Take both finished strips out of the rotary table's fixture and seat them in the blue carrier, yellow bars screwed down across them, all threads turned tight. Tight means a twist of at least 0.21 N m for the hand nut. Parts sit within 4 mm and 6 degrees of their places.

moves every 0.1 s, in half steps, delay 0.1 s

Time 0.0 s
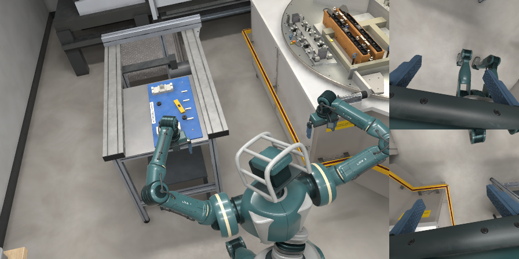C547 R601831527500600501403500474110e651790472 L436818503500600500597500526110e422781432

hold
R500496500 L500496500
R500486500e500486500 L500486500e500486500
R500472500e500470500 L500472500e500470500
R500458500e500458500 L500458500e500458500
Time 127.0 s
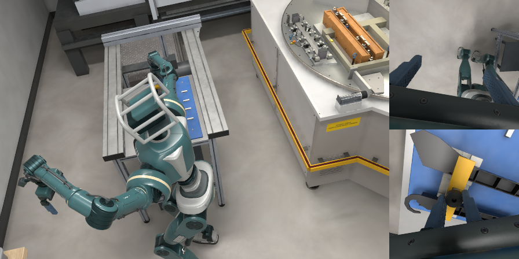C547 R392876705500600500557500418028e423807638 L328785436500600500513500599110e389747395

R500500500500624497500
R500500500502624499500
R500500500502620499500
R500500500502598499510
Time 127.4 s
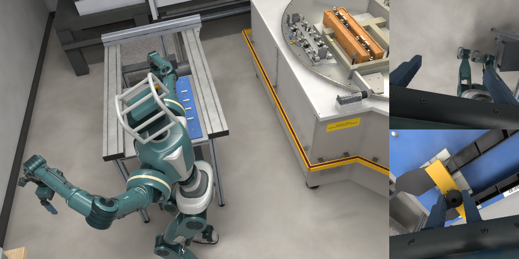C547 R392876705500600500471500404028e423807638 L328785436500600500513500599110e389747395

R501500502500522500509
R501500502500438500500
R498500501500392500500e496494501
R498500501500380500500
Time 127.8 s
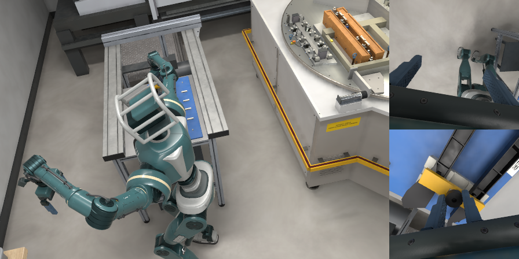C547 R392876705500600500453500412028e423807638 L328785436500600500513500599110e389747395

R500500500498378501500
R502502499498376501500
R500500500498376501500
R498500501500376503500
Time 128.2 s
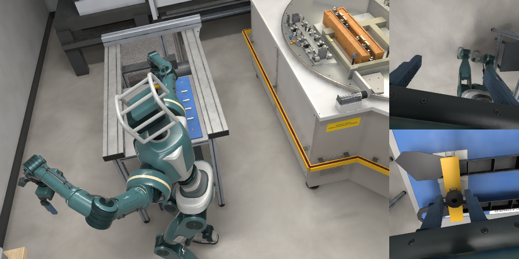C547 R392876705500600500538500408037e422807638 L328785436500600500513500599110e389747395

R500500500500376503500
R500500500500376500500
R500500500500378500500
R500500500498378501500
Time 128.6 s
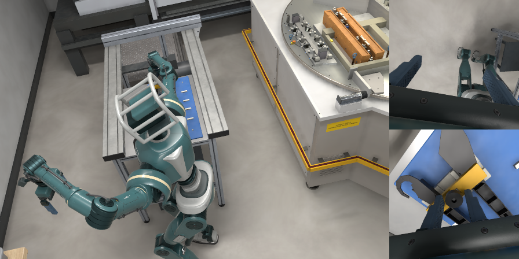C547 R392876705500600500596500473037e422807638 L328785436500600500513500599110e389747395

R501500502500376503500
R500500500500376503500
R500500500500378500500
R500498500500378500500
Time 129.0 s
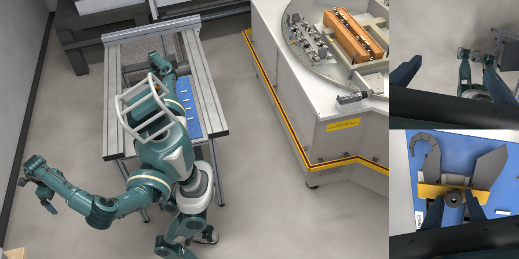C547 R392876705500600500581500559037e423807638 L328785436500600500513500599110e389747395

R500500500498376501500
R500500500498376501500
R500500500498376501500
R500500500498376501500
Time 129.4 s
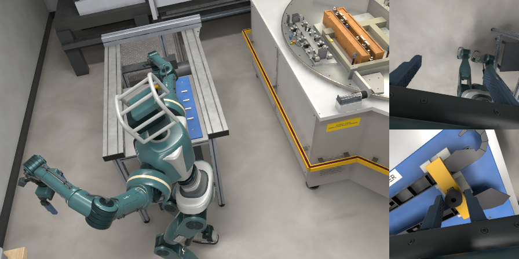C547 R392876705501600500505500600037e422807638 L328785436500600500513500599110e389747395

R500500500500378503500
R500500500500378503500
R500500500498378501500
R500500500500378500500
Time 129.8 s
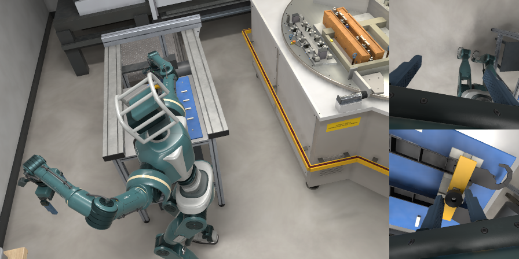C547 R392876705500600500425500566037e423807638 L328785436500600500513500599110e389747395

R500500500500380500500
R500498500498400501482
R500500500498478501500
R500500500500562500500
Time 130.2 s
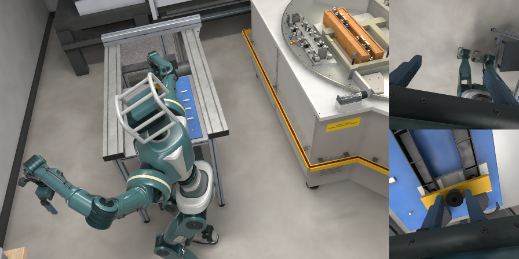C547 R392876705500600500401500489032e423807638 L328785436500600500513500599110e389747395

R500502500502608499500
R500502500502620499500
R500502500500622497500
R500502500500624497500
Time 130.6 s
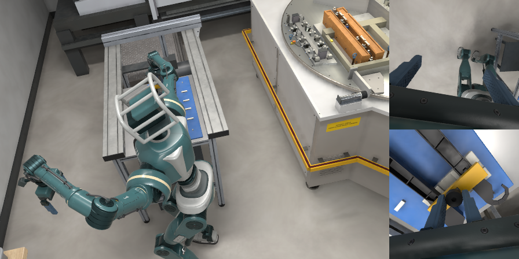C547 R392876705500600500413500549029e423807638 L328785436500600500513500599110e389747395

R500500500500624497500e498492501
R500500500502624499500
R500500500502624499500
R498500501500624497500
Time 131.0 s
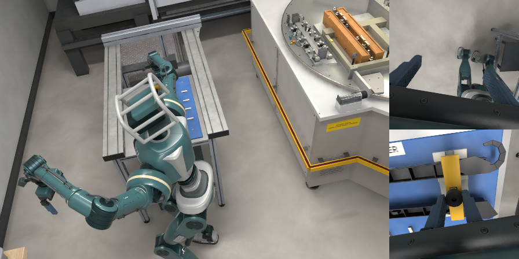C547 R392876705500600500484500599029e423806638 L328785436500600500513500599110e389747395

R498500501500622497500
R498500501502622499500
R498500501502624499500
R500500503502624499500
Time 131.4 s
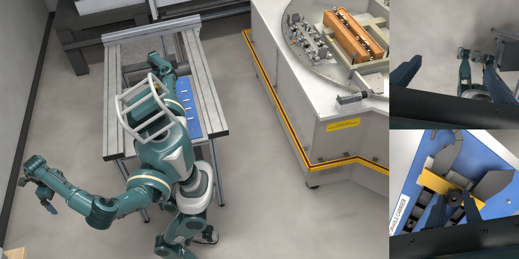C547 R392876705500600499567500574029e422807638 L328785436500600500513500599110e389747395

R500500503503624498500
R500500503503624498500
R500500503503622498500
R501500502500622497500
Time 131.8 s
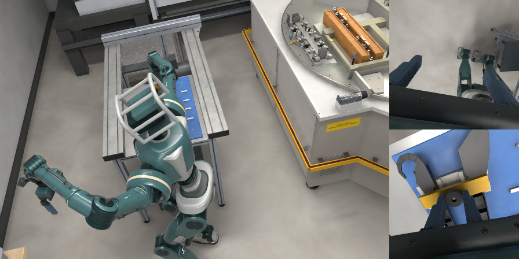C547 R392876705500600500600500493029e423807638 L328785436500600500513500599110e389747395

R501500502500624497500
R501500502500624497500
R501500502500624497500
R501500502500624497500
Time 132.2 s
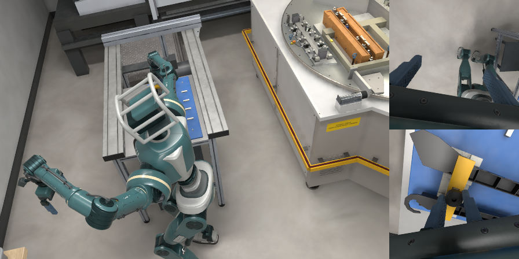C547 R392876705500600500557500418029e423807638 L328785436500600500513500599110e389747395

R501500502500624497500
R501500502500622497500
R501500502500618497500
R501500502502608499500
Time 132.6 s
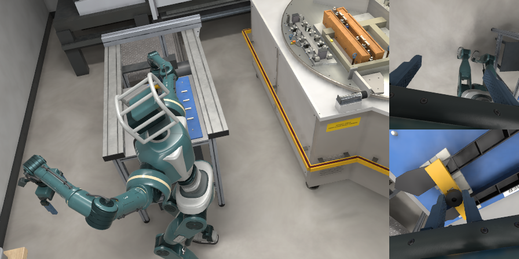C547 R392876705500600500471500404029e423807638 L328785436500600500513500599110e389747395

R500500500502568499500
hold
R500500500500504500500
hold
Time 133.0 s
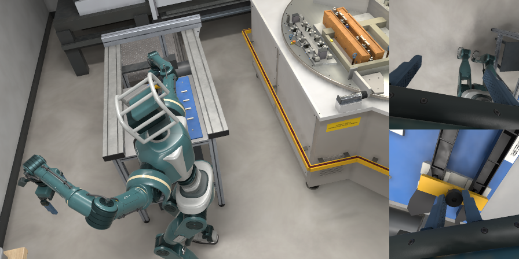C547 R392876705500600500428500431029e423807638 L328785436500600500513500599110e389747395

hold
R500500500500454500510
R500500500500408500508
R500500500500386500500
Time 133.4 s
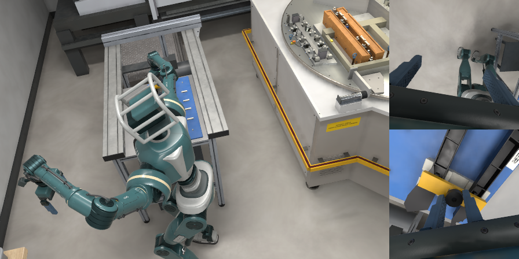C547 R392876705500600500444500417035e423807638 L328785436500600500513500599110e389747395

R500500500498380501500
R501500502498376501500
R500502500498376501500
R500502500501376502500
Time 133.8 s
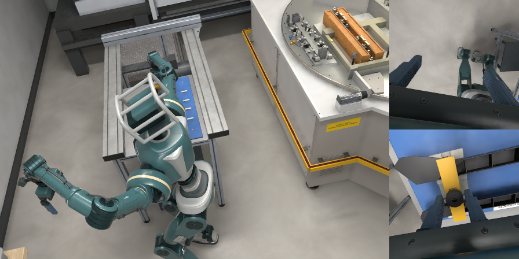C547 R392876705500600500528500404037e422807638 L328785436500600500513500599110e389747395

R500500500501376502500
R501498502498378501500
R500500500498378501500
R498500501500378503500
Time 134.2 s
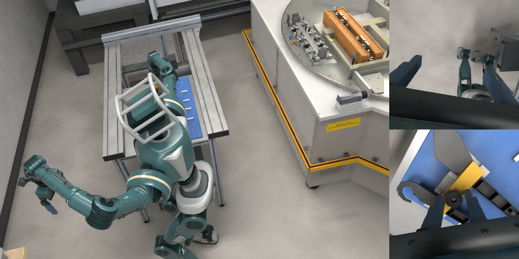C547 R392876705500600500592499462037e422807638 L328785436500600500513500599110e389747395

R500500500501376502500
R500500500500376500500
R500500500498376501500
R500500500498376501500
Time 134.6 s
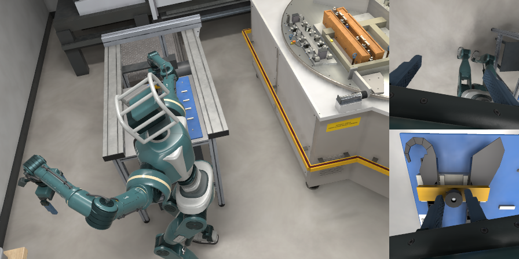C547 R392876705501600500587499549037e423807638 L328785436500600500513500599110e389747395

R500500500498376501500
R500500500498376501500
R500500500500378503500
R500500500501378502500
